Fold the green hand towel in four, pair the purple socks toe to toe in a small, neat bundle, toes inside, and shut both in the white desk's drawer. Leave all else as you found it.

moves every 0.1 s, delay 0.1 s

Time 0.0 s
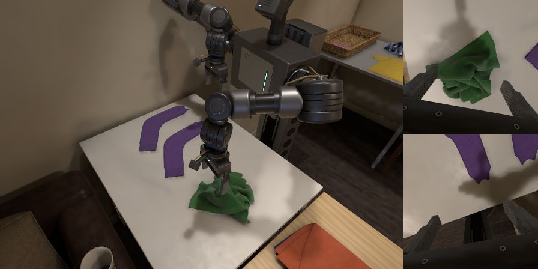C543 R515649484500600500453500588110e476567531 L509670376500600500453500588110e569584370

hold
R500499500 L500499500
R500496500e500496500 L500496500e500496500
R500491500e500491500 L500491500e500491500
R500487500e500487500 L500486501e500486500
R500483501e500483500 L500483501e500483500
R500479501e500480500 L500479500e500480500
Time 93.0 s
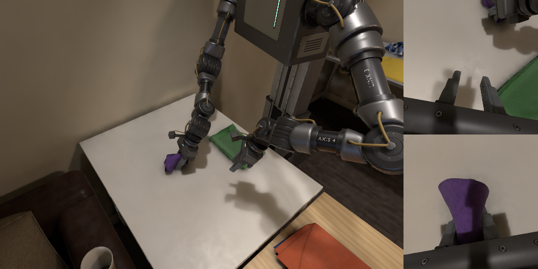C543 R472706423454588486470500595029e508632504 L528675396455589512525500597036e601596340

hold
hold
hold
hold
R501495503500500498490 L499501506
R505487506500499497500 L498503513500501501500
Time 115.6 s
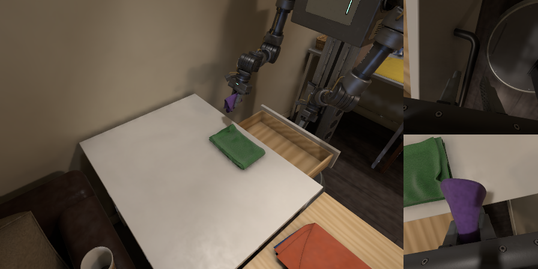C543 R541682500477596483440500580022e595645573 L639732504464588468570548553034e645642458

R525504508500502500500 L503491503
R532506510501503500500 L504489503
R535507511501503500500 L505488504
R535508510500503500500 L505486504501500500500
R534509508499503501500 L505484504502500500500
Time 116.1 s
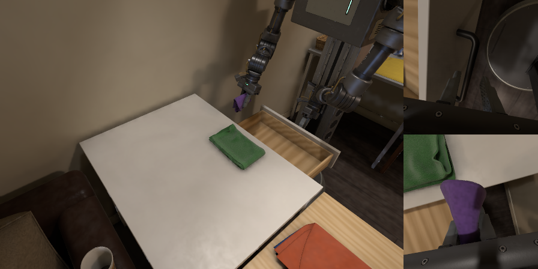C543 R556685504475596485444499583022e591644588 L641727506464588468570548553034e646642456

R531514502498503503500 L504478502505502500500
R527522495497502505500 L503469502508504499500
R521529488495502506500 L501461499511506498500
R516532485494502507500 L500458496513507497504
R511533487495501506500e456481459 L498460487512509497500
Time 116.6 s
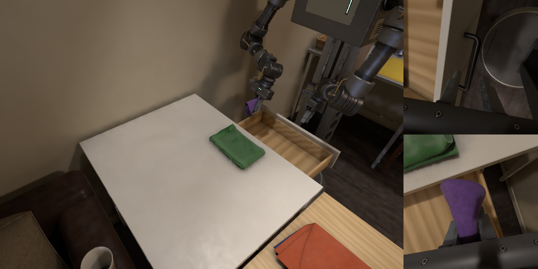C543 R570695503466592481449499586022e563634584 L642712507464592482574539555034e641638443

R506531490497500505500e478489467 L495467477507512497510
R505529494499499501500e498500482 L492476466501515497500
R503527498500498499500e507505494 L489482458498517497506
R500526499500496498500 L487486453496518497500
R500527500501496498500 L486487451495518497505
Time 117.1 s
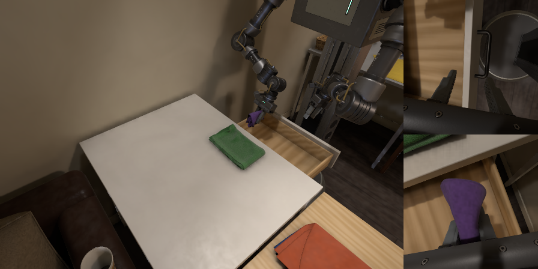C543 R572709500462590478449499586022e558632575 L639698494467594497586531540050e638630423

R500527500501497498500 L487487451495518497500
R501526499501497498500 L488487452495518497507
R500521499 L489488460496516498500e557486462
R501515500500498499500 L492491472497512499500e564500482
R501511501500498499500 L494493481498508499500e561510500
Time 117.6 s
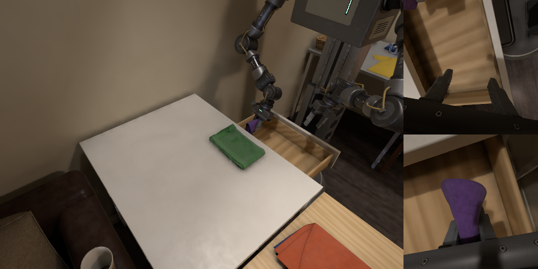C543 R572723499466591478445500583022e563635574 L633692470472596499596528509062e655618398

R500510501500498499500 L494494482498507499500e551513510
R499510500500498499500 L494494480498507499500e526508508
R499513500501498499500 L492493474497509499505
R499518500501497499500 L488491464496513498500
R500521500501497499510 L482490458495516498507
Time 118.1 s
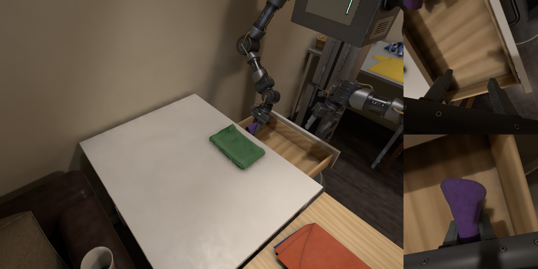C543 R572729500468592477442500582022e565636573 L630688459473596500596526493063e674621398

R501518500501498499504 L474493462496517497500
R501512500500498499519 L465497470496516497500
R500506500500499499500 L454501480497515498500
R499502500500500499524 L447504487498515498500
L444506489498515498500
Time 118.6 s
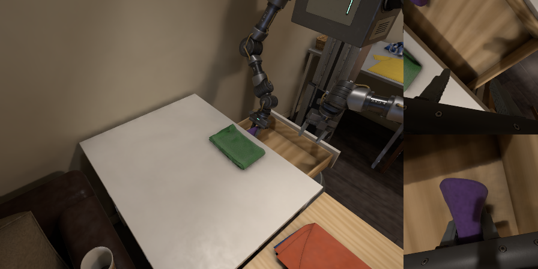C543 R572736499470593477440500580040e568638570 L612686442478597500590521462070e660611390

R500500500500500500526 L445506489498514499500
L445506488498514499500
R500499500500500500517 L445505488498514499500
L444505489498515499500
R499499501500500500517 L445505489498514499500
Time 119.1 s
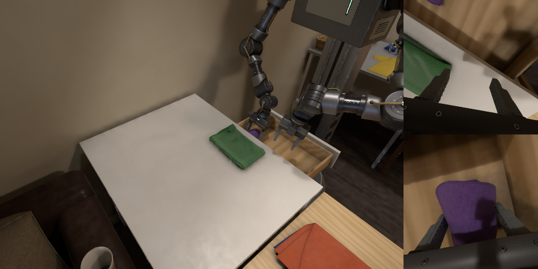C543 R572736499470593477440500580088e568638570 L583689436481598503578517440070e640608395

R500498501 L446506489498514498500
R501491501500500500508e494497502 L453505490498512499500
R503480501501500500500e490495507 L465503493498509499500
R505467503502501499500e490495514 L478501495499506500500
R507455504503502498500e494497520 L490500498
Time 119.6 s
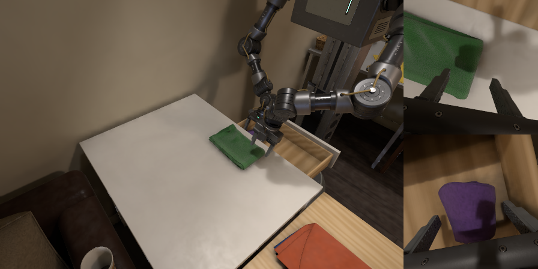C543 R573731500471593478440500580110e565636573 L560692432484599504564513424070e622604403

R506448506504502498500e501500524 L498500499
R505446508504501498500
R500448513504501498486
R492453521504502498500
R484459529504502499470
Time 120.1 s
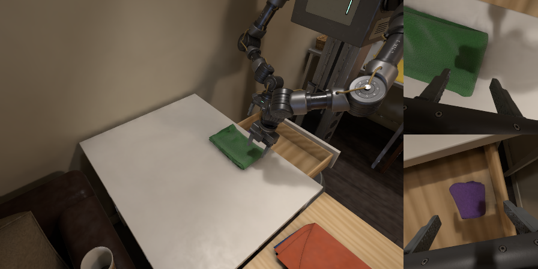C543 R575704504474595485442497581106e575639588 L558692431484599504563513423070e622604403

R478463535504501499500
R475466538504501499479
R476469539504502499500
R479472534504502499494
R485480525503501499500
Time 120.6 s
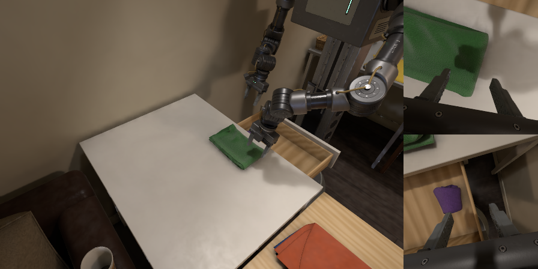C543 R563686522477597491444494582060e612644594 L559692431484599504563513423070e622604403

R490488516
R495495508
hold
hold
hold
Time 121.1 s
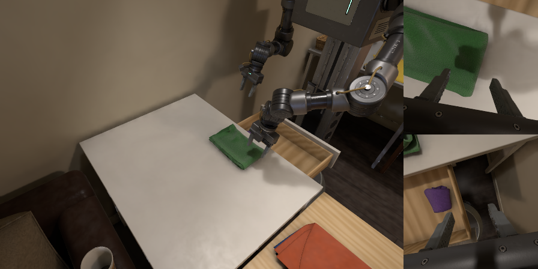C543 R560682528477597493444493583060e617644592 L558692431484599504563513423070e622604403

L497511499
L495522498500498500500
L494528499
L493526499499498500500
L496520499
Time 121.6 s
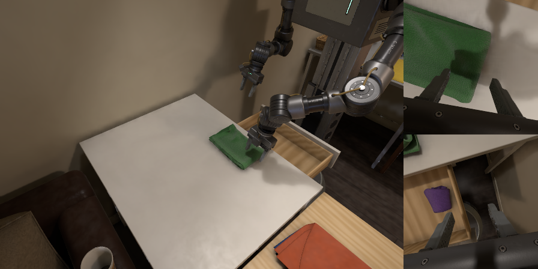C543 R560682528477597493444493583060e617644592 L557699431484599504564513424070e621607407

L499513500
L500506500500499501500
hold
hold
hold
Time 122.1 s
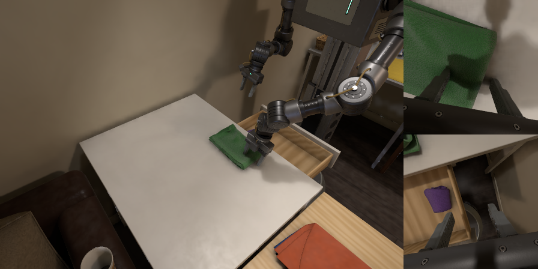C543 R560682528477597493444493583060e617644592 L556705430483599503565513425070e620609410

hold
L500502499
L500503499500500499486
L499503500
L499502501500499500474
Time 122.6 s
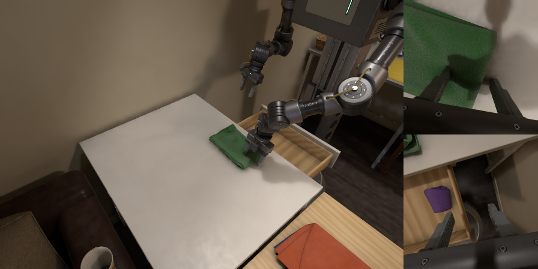C543 R560682528477597493444493583060e617644592 L556705431483599503565514425061e619609411

L499502502
L499503502499500499490
L497504504499500499490
L497504503499500499490
L497503504499500499490
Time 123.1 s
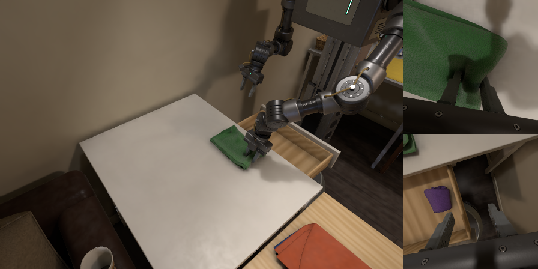C543 R560682528477597493444493583060e617644592 L554705432483599503565514426033e618609412

L497504504499500499490
L495504506500500499490
L495504506500500499491
L495504505500500500491
L498505503500500500493
